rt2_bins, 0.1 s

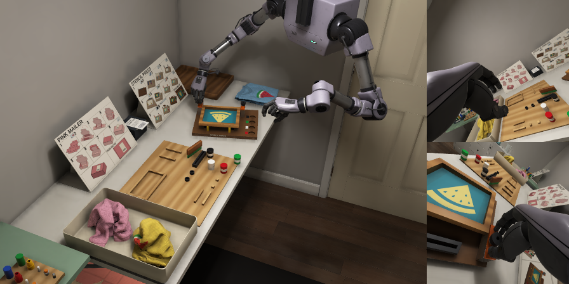R 288 -538 97, 1 -1 -100, 84 55 0, 36, tips 15 22 124, 23 72 125, 5 73 125, -11 40 66, -27 38 59. L 434 181 411, 35 -41 -84, -54 65 -54, 40, tips 15 -19 124, 23 -74 126, 5 -74 125, -11 -40 66, -27 -38 59. Base. Camera 1602 1328 1450, -49 -65 -59, -80 60 1

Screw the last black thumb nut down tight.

0 128 128 128 127 128 172 159 128 128 128 128 128 128 128 128 128 128 128 128 128 128 128 128 128 128 128 128 128 149 128 128 128 128 128 128 128 128 128 128 128 128 128 128 128 128 128 128
